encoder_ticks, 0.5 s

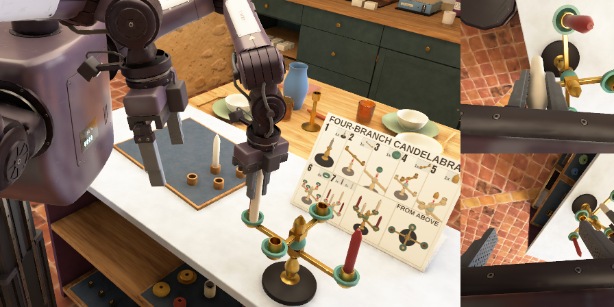R joints 169 39 -110 138 -66 52 -169, 298 -116 494, 20 0 -98, 0 100 0, 110. L joints 115 33 -115 112 -72 15 119, 434 122 279, 0 1 -100, 75 66 0, 20. Torso joints 839. Base. Camera 446 -691 866, -8 85 -52, 99 13 6
3973,2497,793,3620,1298,2641,122,110,3356,2419,735,3326,1230,2220,3397,20,839,0,0,2048

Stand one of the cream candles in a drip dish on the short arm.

3974,2496,795,3619,1297,2644,121,110,3382,2258,725,3150,1251,2315,3387,0,838,0,0,2048
